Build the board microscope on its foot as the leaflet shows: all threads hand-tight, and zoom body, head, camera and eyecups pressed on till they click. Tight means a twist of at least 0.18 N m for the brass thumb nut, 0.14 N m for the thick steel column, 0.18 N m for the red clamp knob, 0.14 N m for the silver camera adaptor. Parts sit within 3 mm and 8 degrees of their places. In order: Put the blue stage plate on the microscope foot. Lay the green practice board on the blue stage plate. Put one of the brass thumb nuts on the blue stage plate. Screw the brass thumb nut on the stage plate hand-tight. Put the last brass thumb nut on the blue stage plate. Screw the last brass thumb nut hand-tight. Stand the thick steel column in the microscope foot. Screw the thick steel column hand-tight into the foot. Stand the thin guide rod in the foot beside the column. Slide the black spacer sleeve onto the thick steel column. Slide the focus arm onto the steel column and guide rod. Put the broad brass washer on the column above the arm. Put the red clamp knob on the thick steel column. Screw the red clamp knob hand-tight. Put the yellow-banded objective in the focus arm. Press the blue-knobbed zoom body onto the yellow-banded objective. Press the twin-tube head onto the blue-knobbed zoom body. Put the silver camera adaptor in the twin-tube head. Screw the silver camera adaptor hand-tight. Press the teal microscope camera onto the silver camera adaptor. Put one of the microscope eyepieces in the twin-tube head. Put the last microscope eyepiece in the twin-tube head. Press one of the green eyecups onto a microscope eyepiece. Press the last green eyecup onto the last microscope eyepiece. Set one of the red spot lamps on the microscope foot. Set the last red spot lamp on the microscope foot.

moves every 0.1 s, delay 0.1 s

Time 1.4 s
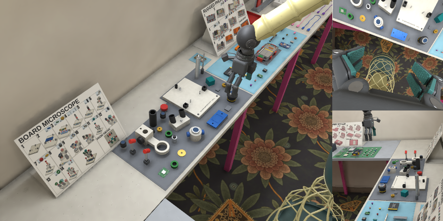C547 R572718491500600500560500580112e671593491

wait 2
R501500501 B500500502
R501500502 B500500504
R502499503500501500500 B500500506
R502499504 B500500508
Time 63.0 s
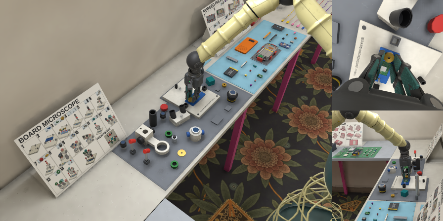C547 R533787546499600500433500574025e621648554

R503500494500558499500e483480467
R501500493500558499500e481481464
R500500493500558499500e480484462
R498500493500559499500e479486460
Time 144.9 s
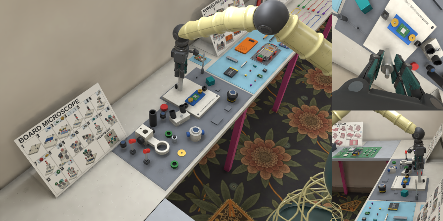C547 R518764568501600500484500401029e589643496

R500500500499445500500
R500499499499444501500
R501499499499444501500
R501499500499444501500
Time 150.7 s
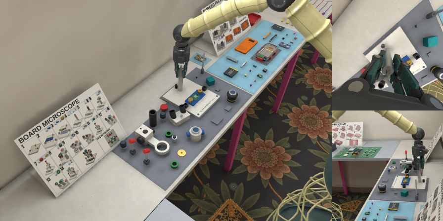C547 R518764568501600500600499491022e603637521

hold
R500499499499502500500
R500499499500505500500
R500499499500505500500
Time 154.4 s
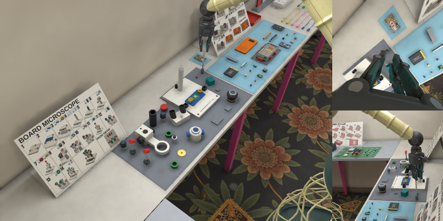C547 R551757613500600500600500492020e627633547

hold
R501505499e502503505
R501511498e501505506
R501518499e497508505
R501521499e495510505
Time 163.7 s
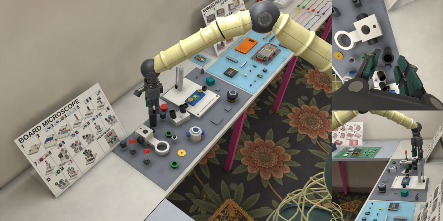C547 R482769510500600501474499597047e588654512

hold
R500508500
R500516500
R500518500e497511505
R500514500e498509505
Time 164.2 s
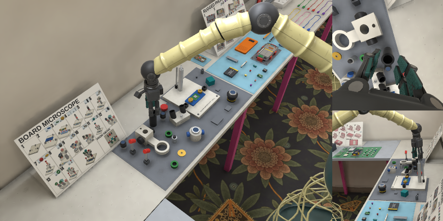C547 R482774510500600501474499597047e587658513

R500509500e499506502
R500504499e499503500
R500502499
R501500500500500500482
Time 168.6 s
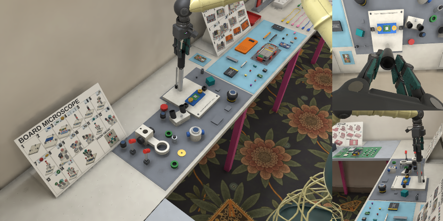C547 R518732568500600500414500449034e635648565

hold
hold
R500499499
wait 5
R500498499
hold
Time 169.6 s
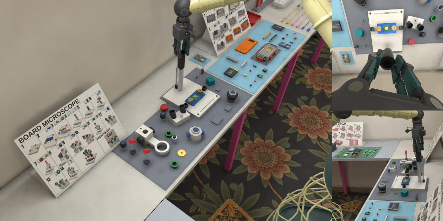C547 R518732568499600500414500449034e635648565

hold
hold
R501500499
R501502499
R501504499
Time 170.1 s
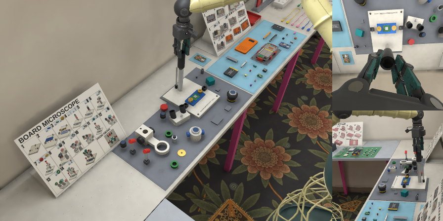C547 R518732568499600500414500449034e635648565

R501505498500501500500
R501505498
R500504499
R500504499
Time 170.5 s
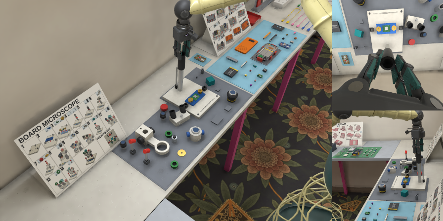C547 R518735568499600500414499450034e635649565

R500505499
R501505499
R500505499
R500505499
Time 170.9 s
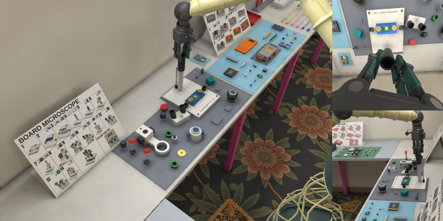C547 R518737568499600500414500450034e635650565

R500503499
hold
hold
R500513499
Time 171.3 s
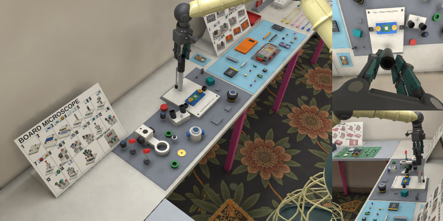C547 R518738568499600500414500450034e634650565

R500527499
R500535499e495515505
R500533500
R501532499
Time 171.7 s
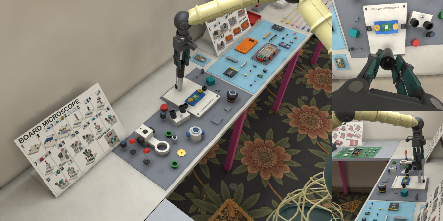C547 R518752568500600500414500449034e632655567

R500531499
R500533499
R500532499
R501526499
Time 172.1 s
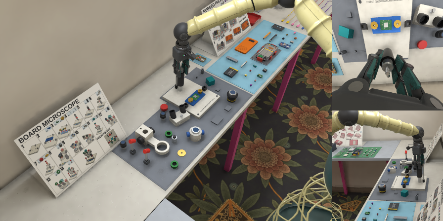C547 R518766568500600500414500450034e628661567

R501518498e497510503
R501512498
R500507499
R500503499
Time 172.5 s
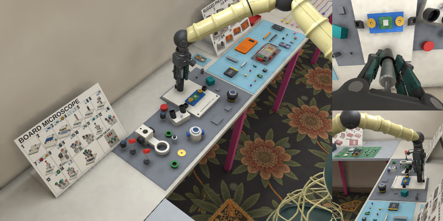C547 R518773568499600500414500449034e627664568

hold
hold
R501499499500500500515
R501499499500500500510
hold
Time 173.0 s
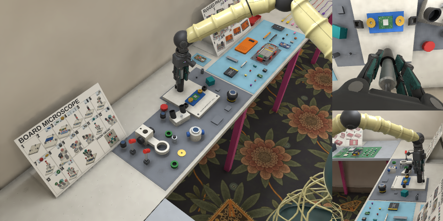C547 R518773568499600500414500449037e627664568

R500499499
R500494499
R500484499
R500471499
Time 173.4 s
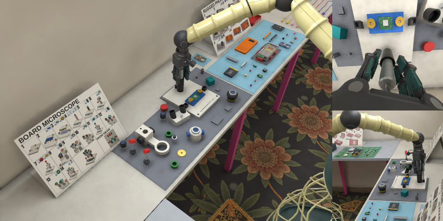C547 R518771568499600500414499449044e628662568

R500460499
R499452498500501500500
R497446495500502500500e509480495
R495444491500504499500e506480492
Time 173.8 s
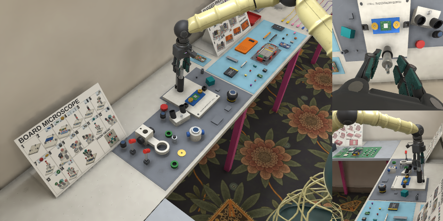C547 R518753567499600500413499450044e632654566

R493444487500505499500e501478487
R487458477500509499500e492480481
R480480463500515500500e480486476
R474502454500519500500e471492472
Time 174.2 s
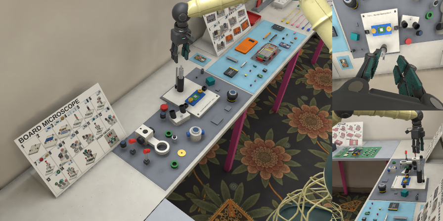C547 R513733559499600500408499461044e629646559

R473515452500521499500e467497470
R474519452500521499533e467500469
R474519452500520500500e467501468
R474519452500520501500e468502467
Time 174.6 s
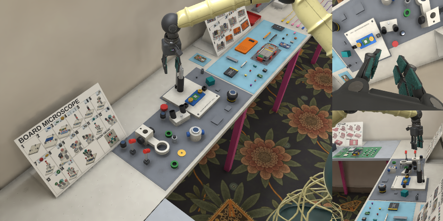C547 R502739539500600500400500491050e614646545

R474519452500521501500e469504466
R474520452500521500500e469507465
R474519452500520500500e469509464
R474519452500520500500
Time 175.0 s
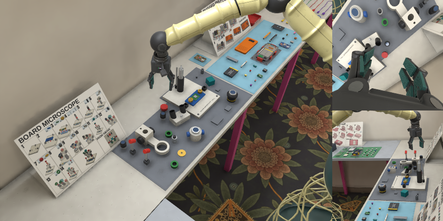C547 R490747518500600500402500522077e600648529

R474520452500520501500
R474520452500520501500
R475522454500521501500
R478526461500518500500
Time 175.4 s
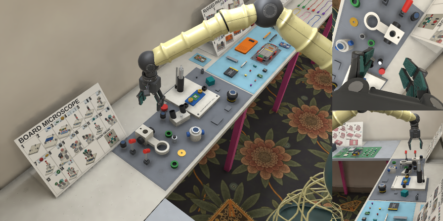C547 R479756497500600500414500551077e587655511

R485532473500511500500
R493533485500505501500
R498530495e492517499
R500523499
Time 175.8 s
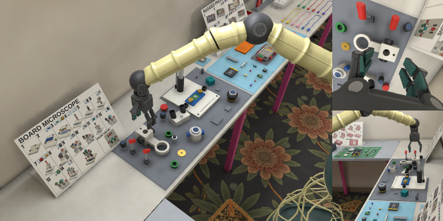C547 R473769487500600500423500563077e581664504

R500518500
R500512500
R501507500
R501503500
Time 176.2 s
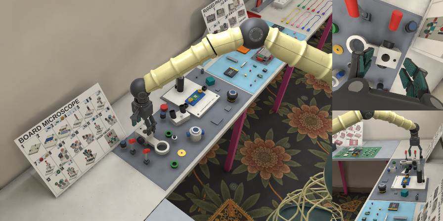C547 R473777486500600500422500563077e580667504

R500501500
hold
R500500500
hold
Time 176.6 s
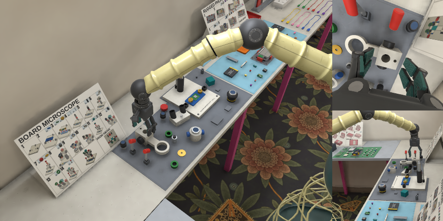C547 R473777487500600500422500563077e580667504

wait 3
R500504500
R499509500
R499515500
R499518500
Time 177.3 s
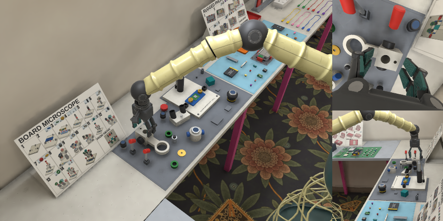C547 R473781487500600500422500563077e579670504

R500517500
R501513500
R501508500
R500504500
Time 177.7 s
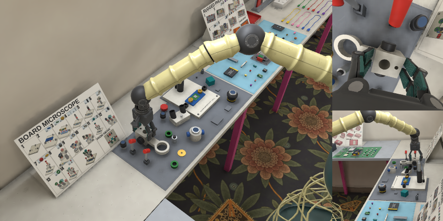C547 R473787487500600500422500563077e577673504

hold
hold
R501500499500500500475
hold
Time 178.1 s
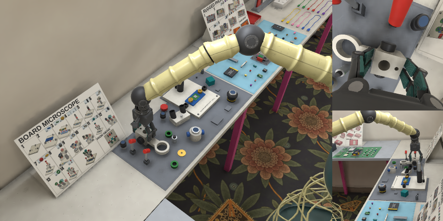C547 R473788487500600500422500563077e577673504

R500500500
hold
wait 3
R500497500
R500492500
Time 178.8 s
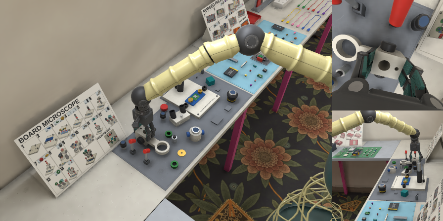C547 R473788487500600500422500563065e577673504

R501480503
R504467508
R512460522
R521464536e522471530
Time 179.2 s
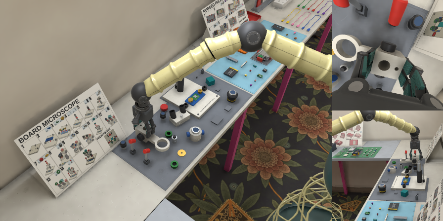C547 R474779490499600500422499563065e581665507

R525468546e526472536
R525470548e527475535
R525469546
R525470545
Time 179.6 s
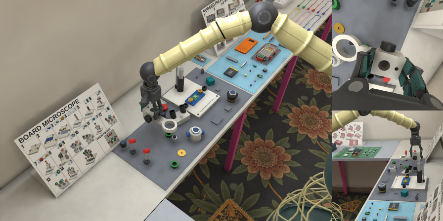C547 R484766509499600500422499563065e593653522

R525470546
R525470547
R525470546
R525469546e531487529
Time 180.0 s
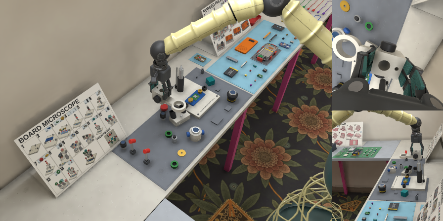C547 R495754529499600500422499563065e606645534

R525470546500499500500
R525470547
R525470546
R524471545
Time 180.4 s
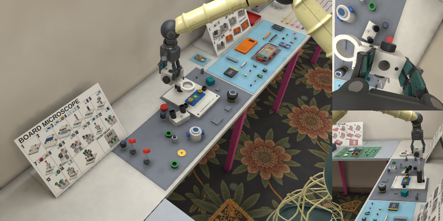C547 R505742549499600500422499562065e620640546

R523478541
R520487536
R514501525
R508512515e504509512
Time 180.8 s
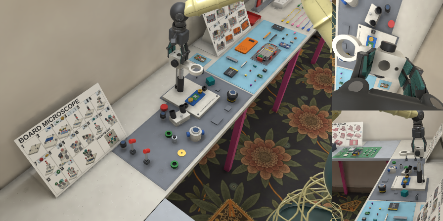C547 R515735566499600500422499562065e629639553

R504516506
R501513501
R500507498
R500502498
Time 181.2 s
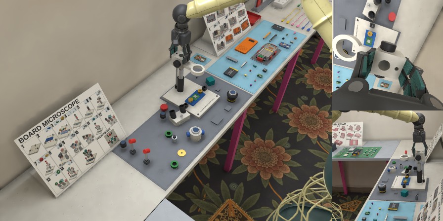C547 R516742569499600500422499562065e628642555

R501500499
hold
hold
hold
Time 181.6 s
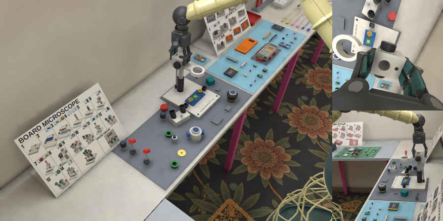C547 R516743569499600500422499562065e628642555

hold
hold
R500497499
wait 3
R501500499500500499500
R502502498
R502503498
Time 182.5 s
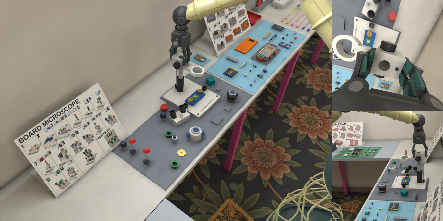C547 R516743569500600500422500562065e627642555

R501503499
R501503499
R501503499
R501503499
